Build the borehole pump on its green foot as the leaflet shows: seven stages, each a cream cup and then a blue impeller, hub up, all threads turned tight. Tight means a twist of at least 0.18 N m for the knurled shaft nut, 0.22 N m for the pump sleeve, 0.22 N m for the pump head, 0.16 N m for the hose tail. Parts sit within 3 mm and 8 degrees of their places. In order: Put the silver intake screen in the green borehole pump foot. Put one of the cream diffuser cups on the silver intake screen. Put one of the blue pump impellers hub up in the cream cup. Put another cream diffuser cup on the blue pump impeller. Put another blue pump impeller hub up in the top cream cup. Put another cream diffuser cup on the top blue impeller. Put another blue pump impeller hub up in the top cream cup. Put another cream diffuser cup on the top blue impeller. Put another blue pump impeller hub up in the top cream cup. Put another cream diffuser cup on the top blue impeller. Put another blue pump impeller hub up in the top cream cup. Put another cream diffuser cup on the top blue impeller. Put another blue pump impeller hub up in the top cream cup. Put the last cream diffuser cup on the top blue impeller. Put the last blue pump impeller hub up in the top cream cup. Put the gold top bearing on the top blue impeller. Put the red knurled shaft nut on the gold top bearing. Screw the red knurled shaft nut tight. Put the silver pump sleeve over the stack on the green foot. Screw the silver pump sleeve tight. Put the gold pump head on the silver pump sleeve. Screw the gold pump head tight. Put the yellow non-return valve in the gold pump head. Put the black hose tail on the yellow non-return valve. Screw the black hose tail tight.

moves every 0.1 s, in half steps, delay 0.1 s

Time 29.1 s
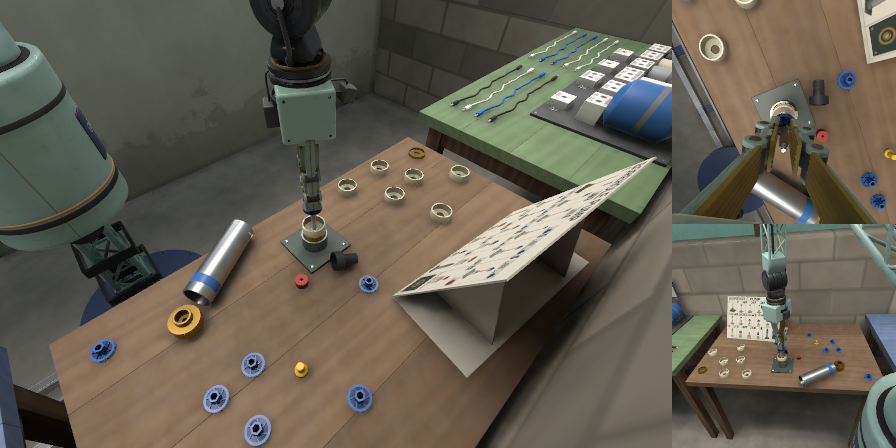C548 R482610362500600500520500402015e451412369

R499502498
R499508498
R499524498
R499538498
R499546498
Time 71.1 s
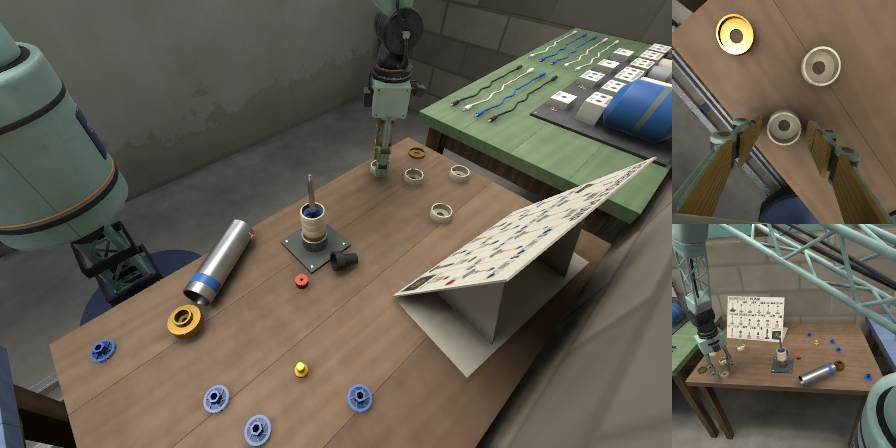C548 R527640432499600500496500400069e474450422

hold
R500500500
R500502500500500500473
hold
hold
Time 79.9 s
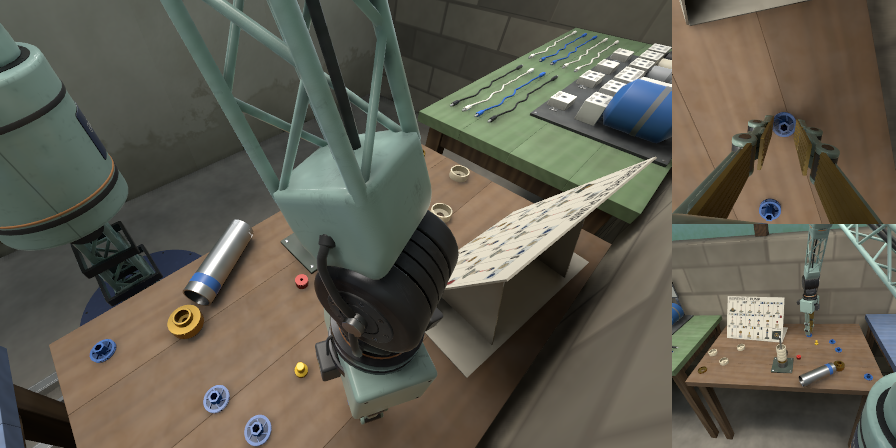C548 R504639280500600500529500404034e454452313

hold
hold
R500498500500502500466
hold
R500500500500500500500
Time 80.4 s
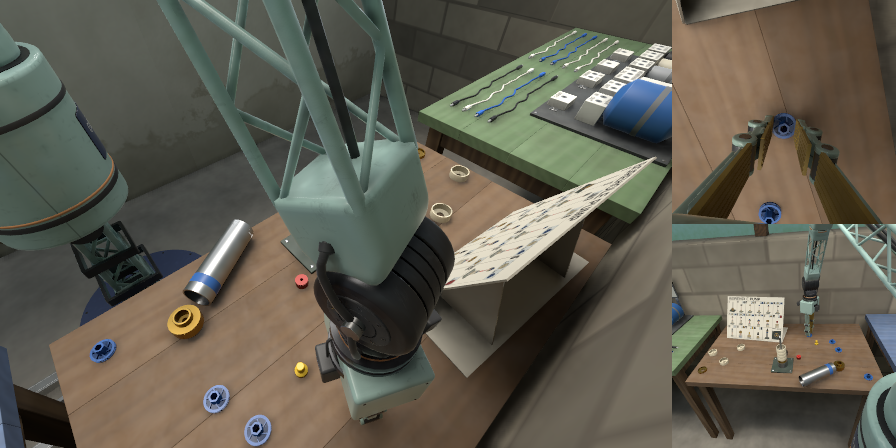C548 R504640280500600500528500404022e454454313

hold
hold
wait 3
R497468504
R497432511
R491408530500502500500
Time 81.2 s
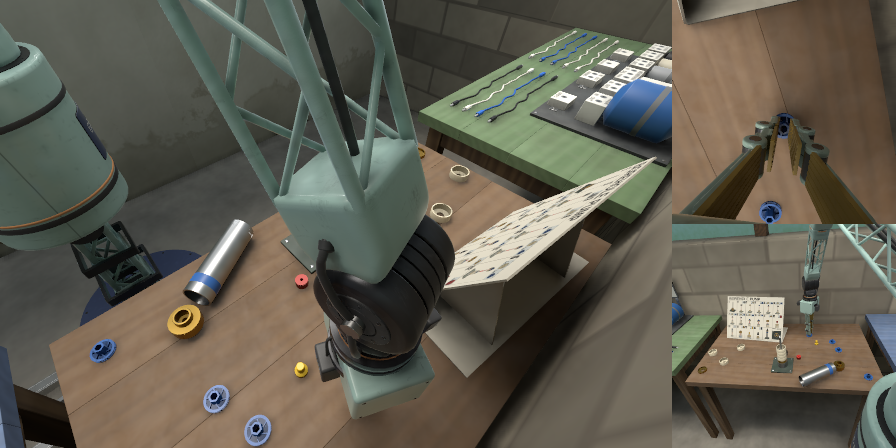C548 R504638281500600500528500404015e453451313

R487410546
R484414562502502503500
R483416569
R481422572503502505500
R479426578
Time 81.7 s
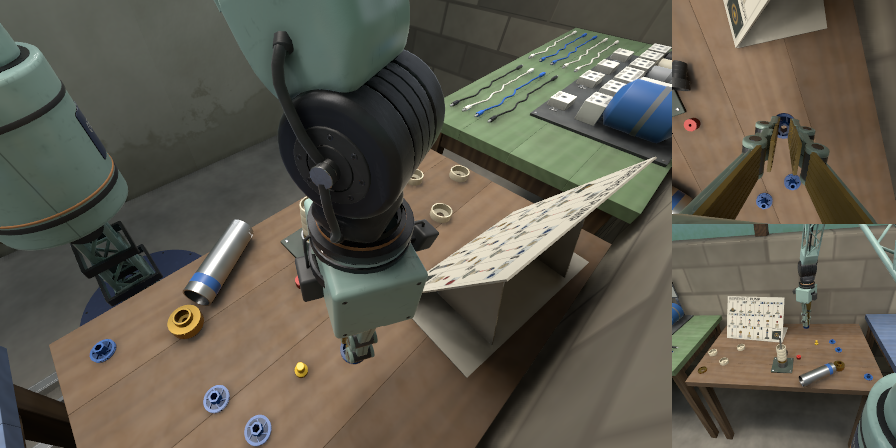C548 R501614293502600499526498404015e446428325

R479430581502502503500
R480434582504502503500
R477436586505502504500
R476440589505502504500
R477446591
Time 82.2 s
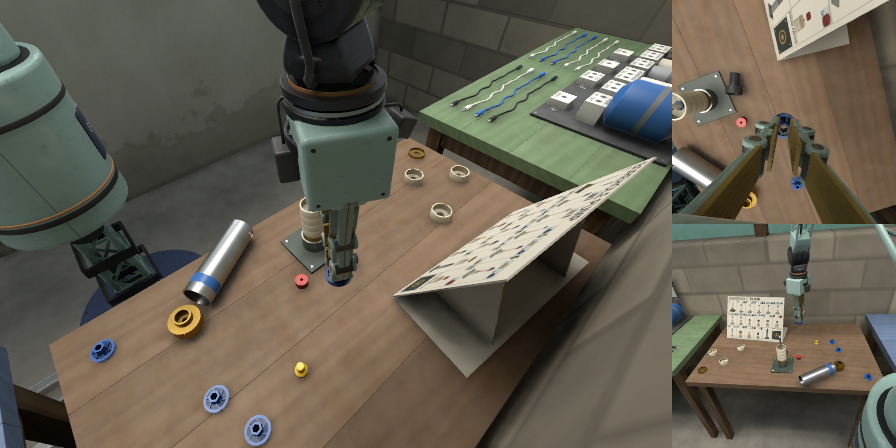C548 R494593318501600499524498403015e437405346

R475450594502502503500
R475460599
R473470604504502503500
R472488605
R472502602504502503500
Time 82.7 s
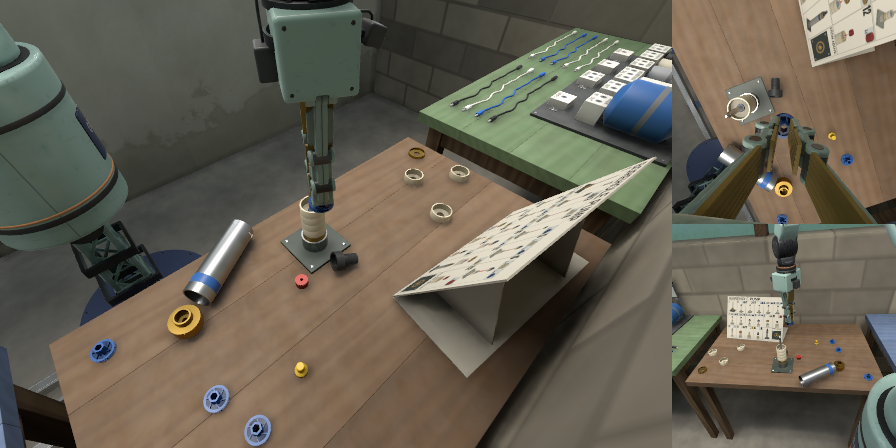C548 R487582344501600498522498402015e432393364

R477516591504502503500
R481520572
R488516541
R496506514
hold
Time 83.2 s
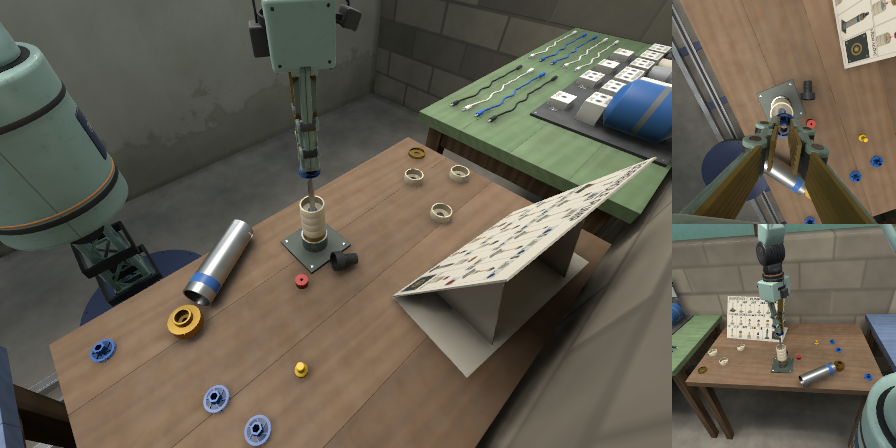C548 R482585363500600498521498402015e434393373

hold
R500520500
R500536500
R501540502
R499530503
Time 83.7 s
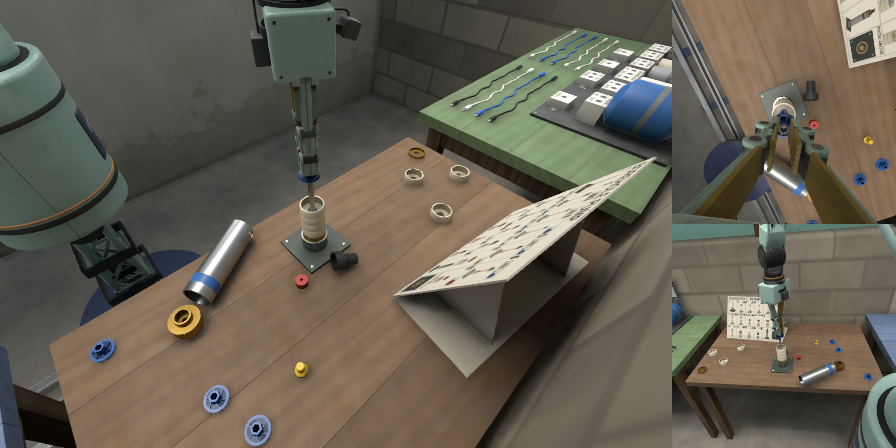C548 R482590362500600500521500402015e438397372

R500530500
R500538500
R500548500
R500554500
R500548500
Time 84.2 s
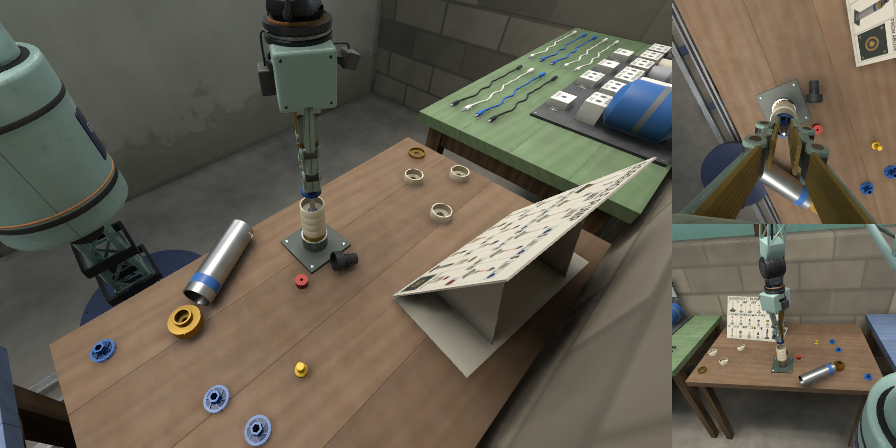C548 R482601362500600500521500402015e446406370

R500536500
R500526500
R500522500
R500512500
hold
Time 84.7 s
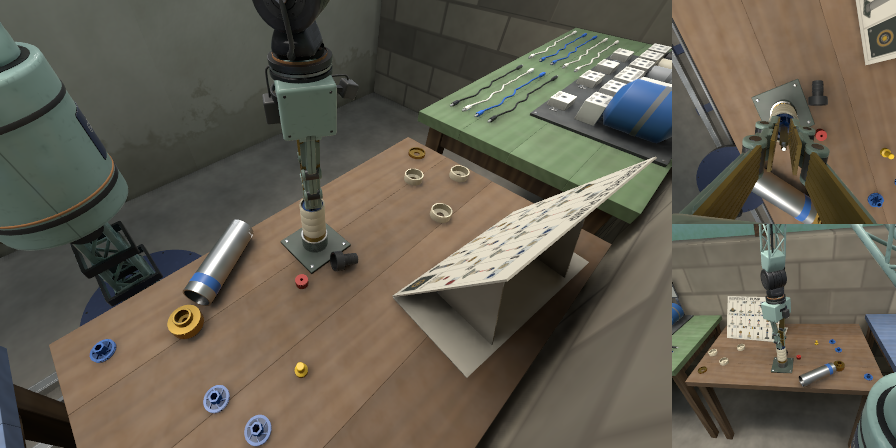C548 R482609362500600500521500402015e451411369

hold
R500500500500500500514
hold
hold
hold
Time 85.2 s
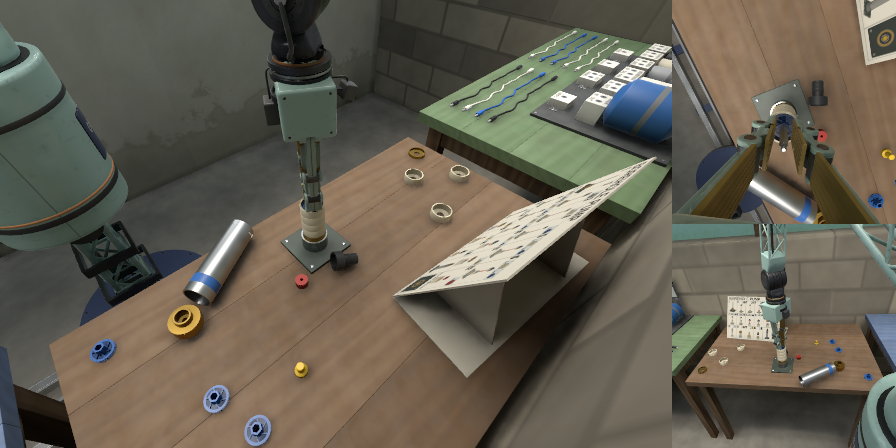C548 R482609362500600500521500402029e451411369

hold
hold
R500470500
R500436500
R498408501
R503404501
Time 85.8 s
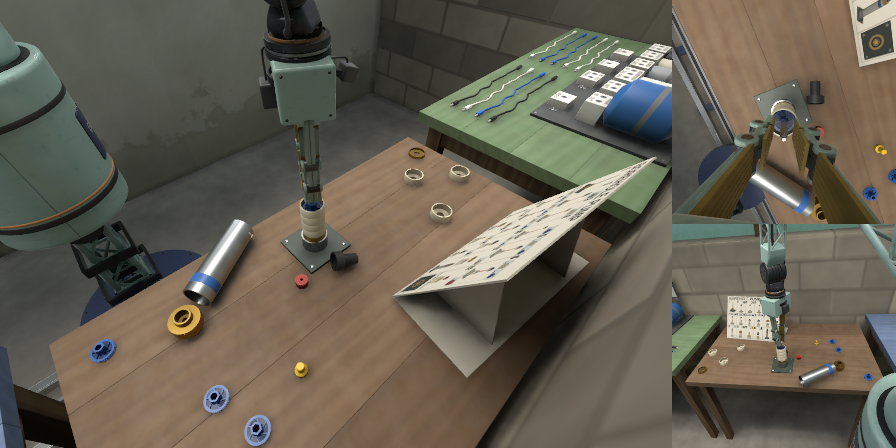C548 R482600362501600500521500402029e446406370

R514406504501502502500
R530418509501504502540
R562456516501508502500
R590492526501510502500
R601518529499510503500
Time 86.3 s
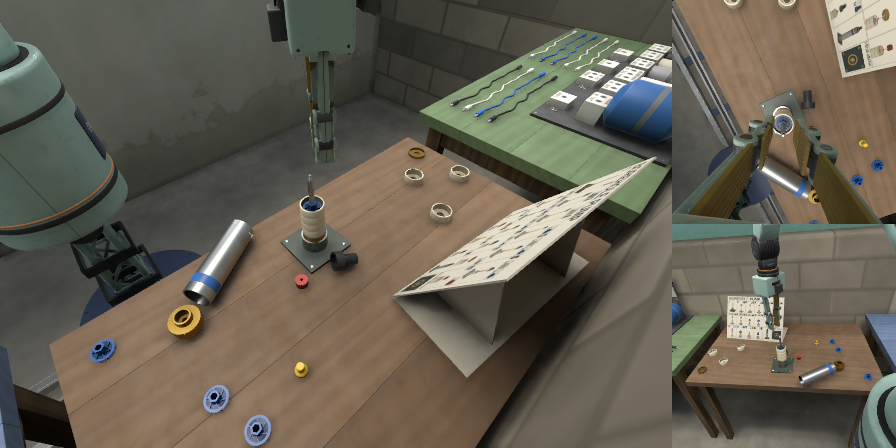C548 R494581366500600500516500401044e436394376

R601528529500510500500
R598536528501510497500
R594542525501510497500
R591548527500510496500
R590552526502510495500
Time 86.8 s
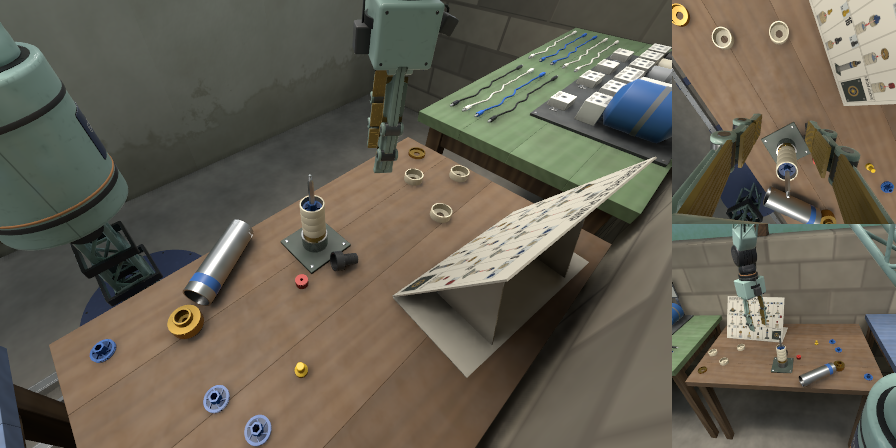C548 R518589372498600500507500400069e449407380

R587558525502510495500
R586562523500510496500
R581566526500508496500
R580568524501508493500
R575574520501510493500
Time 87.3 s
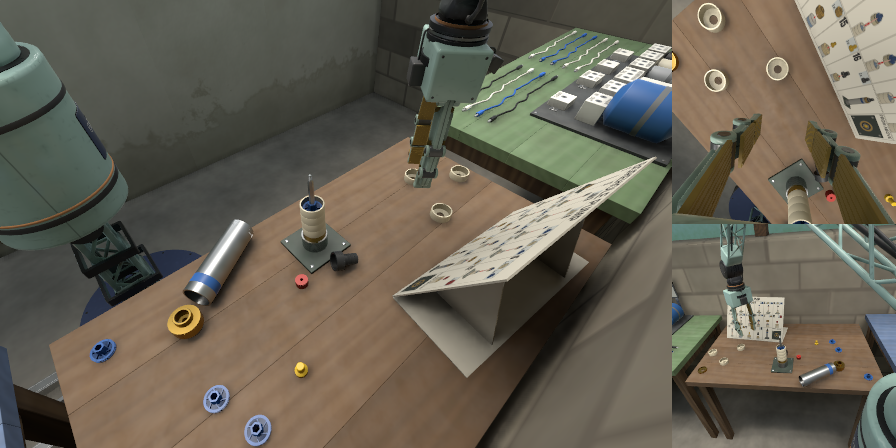C548 R543607380497600500497500400069e468433385

R571576520501510493500
R566582520501510493500
R560584517501510493500
R545582514499510494500
R528570509499508494500
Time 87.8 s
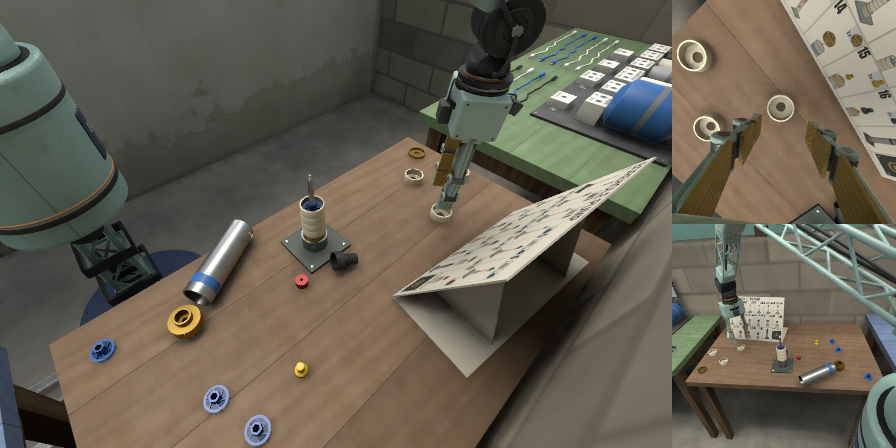C548 R558626384497600500488500401069e478453388

R514540504
R504514500502500495500
hold
hold
R503522501
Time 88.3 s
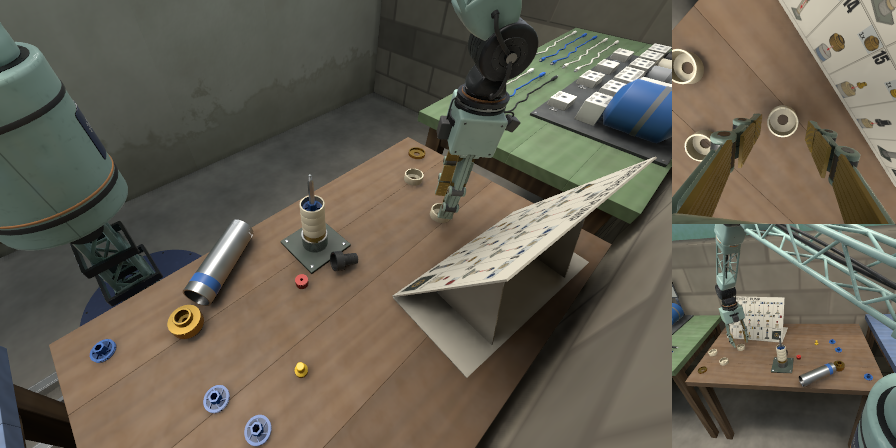C548 R561633385500600500486500401069e481462388

R504538503
R504542503
R501526502
R500512500
R500506500
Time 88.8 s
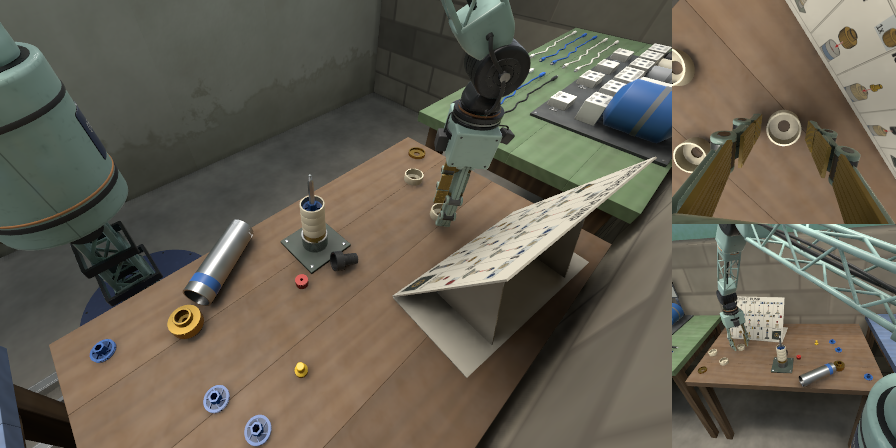C548 R561641385499600500486500401069e483468388

hold
R500498500499500498473
hold
R500500500500500500500
hold
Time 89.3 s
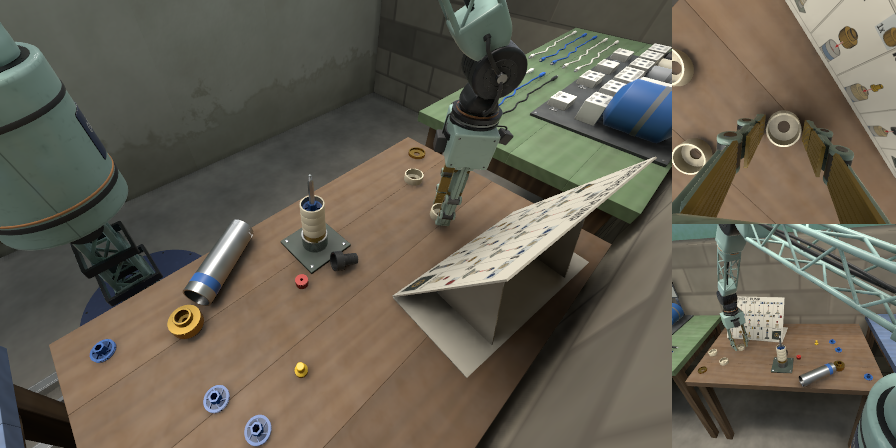C548 R561641385500600500486500401052e483468389

hold
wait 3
R496468500
R490434499
R473410492500502500500
R456410488
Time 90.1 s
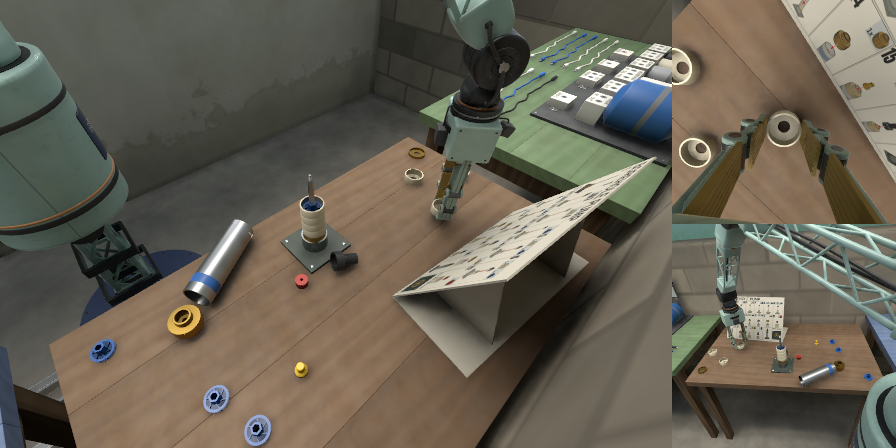C548 R560634385501600500486500401051e481461389

R443412484500502504500
R435414481501502506500
R431422479501502506500
R426424477501502506500
R424428478
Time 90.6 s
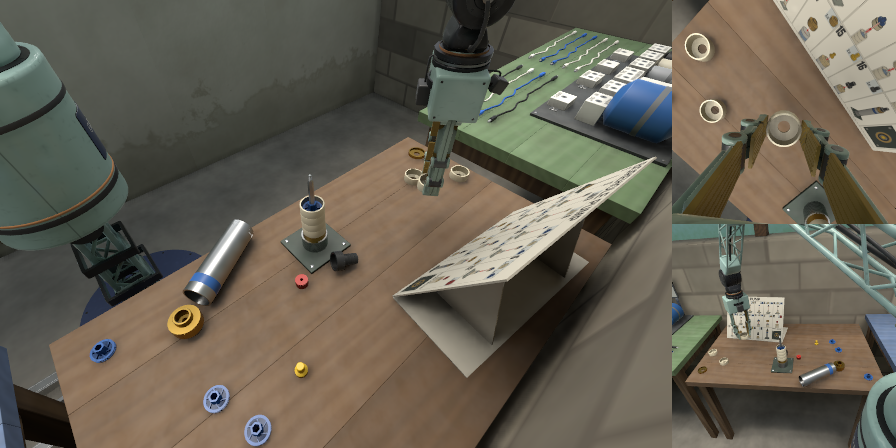C548 R545611381503600500484501401051e469434385

R423432477498502505500
R420434476499504507500
R415438474
R412444474
R409450473500502504500
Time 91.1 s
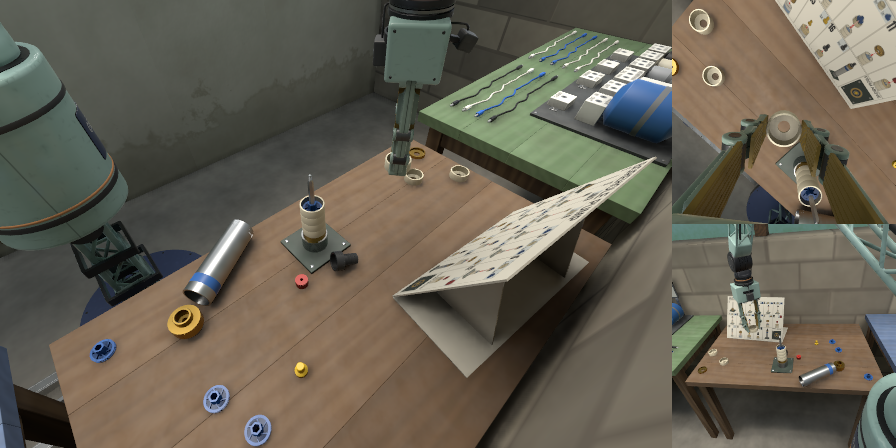C548 R521591373502600500482501402051e450408380

R405460473
R402470472
R399486471499502507500
R401500470
R413516475498502505500
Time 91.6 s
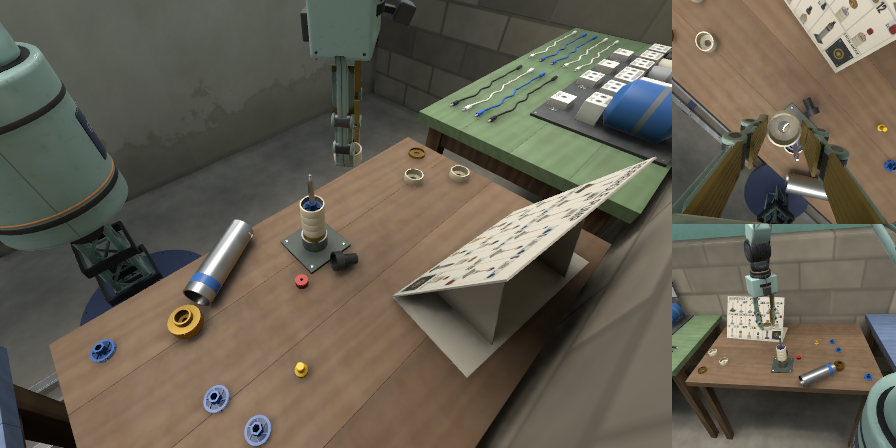C548 R494583366502600500480501402051e436394375

R431522479
R462516489
hold
hold
hold
